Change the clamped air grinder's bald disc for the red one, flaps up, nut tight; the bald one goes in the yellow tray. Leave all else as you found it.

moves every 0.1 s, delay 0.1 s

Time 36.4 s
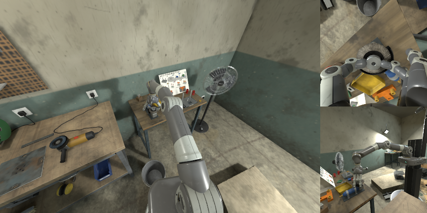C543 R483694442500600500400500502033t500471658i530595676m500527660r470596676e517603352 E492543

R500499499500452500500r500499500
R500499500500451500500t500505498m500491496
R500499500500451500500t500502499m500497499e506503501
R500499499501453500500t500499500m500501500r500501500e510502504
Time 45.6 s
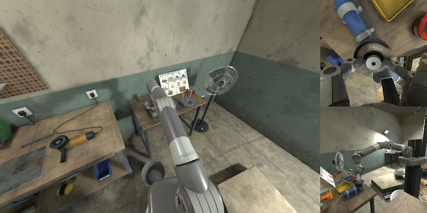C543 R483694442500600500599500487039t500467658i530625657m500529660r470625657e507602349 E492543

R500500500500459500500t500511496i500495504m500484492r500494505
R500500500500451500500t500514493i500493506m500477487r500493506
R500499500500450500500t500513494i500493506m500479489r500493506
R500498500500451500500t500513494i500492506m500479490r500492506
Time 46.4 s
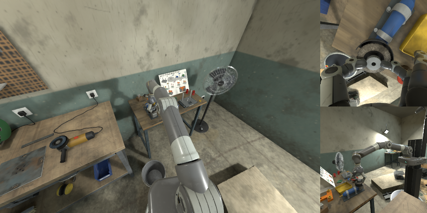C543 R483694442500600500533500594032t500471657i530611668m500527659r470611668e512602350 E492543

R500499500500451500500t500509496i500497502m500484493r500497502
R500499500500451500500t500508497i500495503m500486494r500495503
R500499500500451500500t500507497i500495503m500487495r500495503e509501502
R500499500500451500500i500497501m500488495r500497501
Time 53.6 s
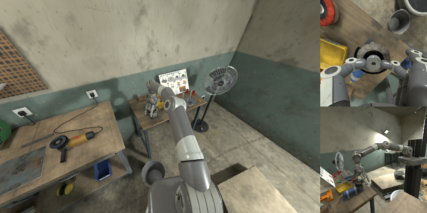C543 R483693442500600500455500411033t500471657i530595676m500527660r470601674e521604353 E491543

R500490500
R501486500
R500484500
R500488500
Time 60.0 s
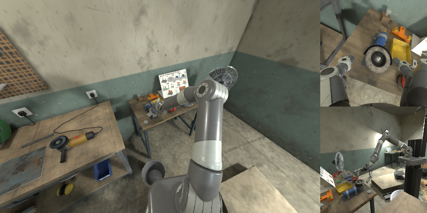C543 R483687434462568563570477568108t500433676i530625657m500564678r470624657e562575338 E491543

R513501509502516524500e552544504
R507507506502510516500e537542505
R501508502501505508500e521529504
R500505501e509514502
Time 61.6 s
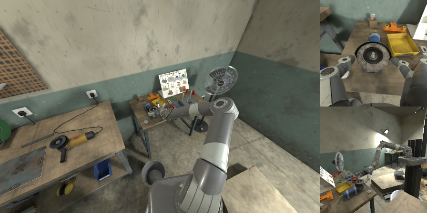C543 R487696437456554571585500553104t500435676i530625657m500562678r470625656e581598341 E492543

Rt500510500m500489500
Rt500512500m500487500
Rt500511500m500488500
R500500500t500496500m500498500
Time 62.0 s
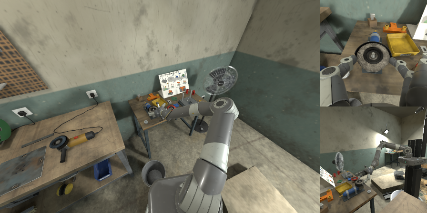C543 R487696437456555571585500553088t500442676i530625657m500554678r470625657e581598341 E492543

Rt500503500i500498502m500487499r500496503
Rt500511500i500494505m500475497r500493506
Rt500519499i500491508m500469495r500493506
Rt500519499i500491507m500472496r500492506
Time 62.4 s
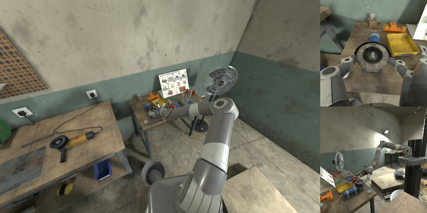C543 R487696437456554571585500553086t500441676i530620661m500550678r470619661e581598341 E492543

Rt500523498i500492506m500468494r500492506
Ri500492506r500492506
Ri500492505r500492505
Ri500492505r500492505
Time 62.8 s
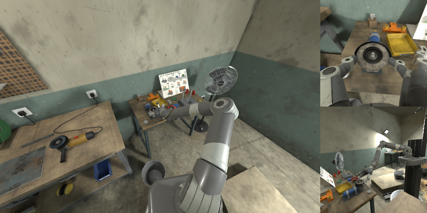C543 R487696437456554571585500553085t500442676i530610669m500550678r470610668e581598341 E492543

Ri500495503r500492505
R500489500i500494503r500492505
R500475500i500494503r500492504
R502470508498502499500
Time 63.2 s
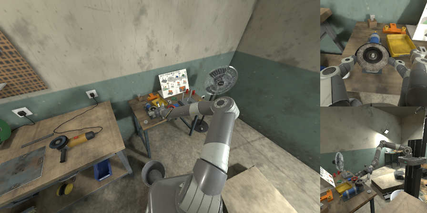C543 R487691437456554571585500553085t500442676i530602673m500550678r470601674e580594339 E492543

R506474519495504498500i500495502r500495502
R507485527493506497500i500495502r500496502
R508497529493507496500
R508505529493508496500i500497501
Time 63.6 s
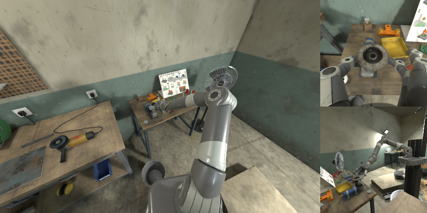C543 R490684447463562569589502546085t500442676i530597675m500550678r470595676e564579340 E492543

R508506528493508496500
R507504524494507497500
R506503521495506497500
R507504520496506497500
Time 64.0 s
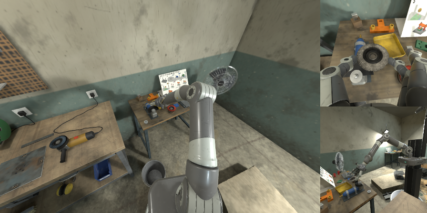C543 R493687458472570566593503536085t500442676i530595676m500550678r470594676e540576342 E492543

R505503520496506497500
R506505521495507496500
R506504524495507496500e445521504
R506505526496508496500e458528506
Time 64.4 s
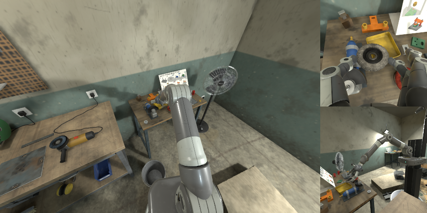C543 R496689467480575563596502529085t500442676i530595676m500550678r470594676e522579343 E491543

R509507525496508495500e467534508
R507507524496507495500e477537509
R507507523496508496500
R508507523496508497500
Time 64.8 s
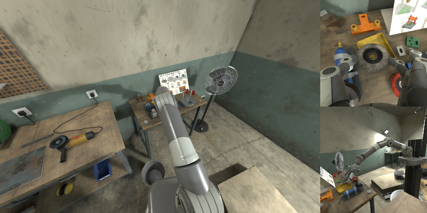C543 R499692479493581558599497516085t500442676i530595676m500550678r470594676e507597348 E492543

R507508522497507496500
R505513518498505497500
R503519514499504498500
R503522510499503499500
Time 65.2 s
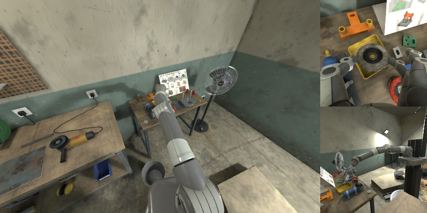C543 R502698487501584555599494508085t500442676i530595676m500550678r470594676e509619353 E492543

R501522504500501499500
R500516501
hold
hold
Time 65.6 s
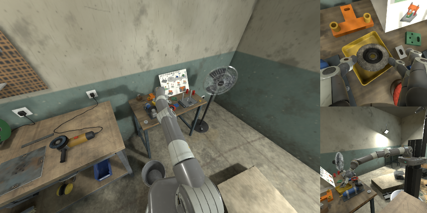C543 R502704488502584554599493507085t500442676i530595676m500550678r470594676e511627354 E492543

hold
R500500500
R500505501501500501500
R500514502501501502500
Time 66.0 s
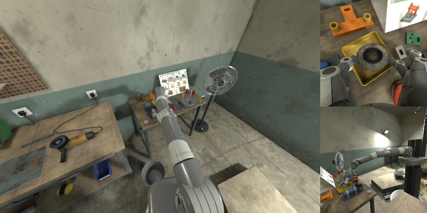C543 R502705488502584555600493507085t500442676i530595676m500550678r470594676e511628354 E492543

R499518503502502502500
R498517503502502502500
R498511502t500511500m500483499
R500505501t500501500m500499500
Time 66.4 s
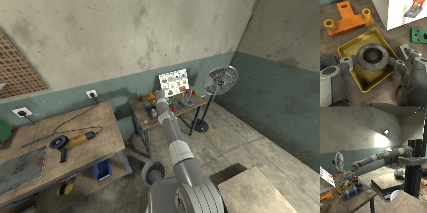C543 R501712489501583556600496504085t500442676i530595676m500550678r470594676e514636354 E492543

Rt500499500m500501500
Rt500497500m500502500
Rm500502500
hold
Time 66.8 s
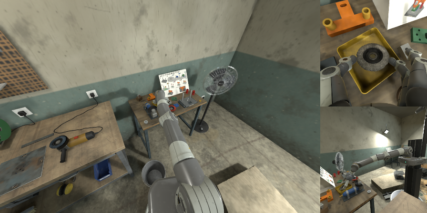C543 R501713489501583556600496504091t500439676i530595676m500553678r470594676e515636354 E492543

Rt500498501i500502499m500502500r500502499
Rt500496500i500514493m500509500r500516492
Rt500496500i500520489r500517491
Rt500498500r500516490
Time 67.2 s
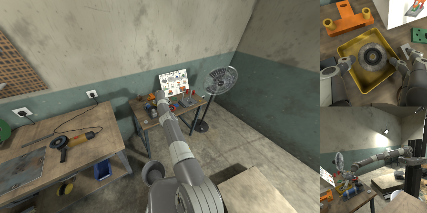C543 R501713489501583556600496504100t500436676i530606671m500560678r470606671e514636354 E492543

Rt500500499i500516489r500513491
Ri500512491r500513490
Ri500509493r500511491
Rt500500499i500505496
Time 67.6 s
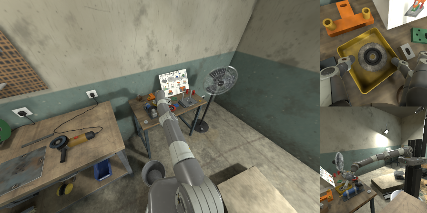C543 R501713489501583556600496504103t500436676i530623659m500562678r470621661e514636354 E492543

R501493500t500499500r500505496
R501480499t500499500
R505475496t500497500i500501499m500503500
R511483489500501501500r500501499
